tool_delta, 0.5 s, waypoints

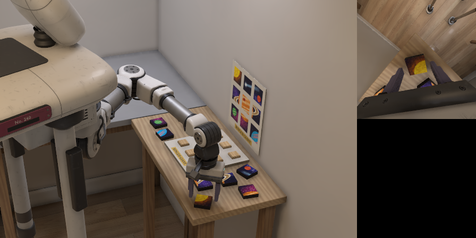R 100 1091 1371, 0 100 1, -98 -1 22, 69. Camera 1126, 1 51 86, 100 -2 0

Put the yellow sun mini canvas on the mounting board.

R500500519
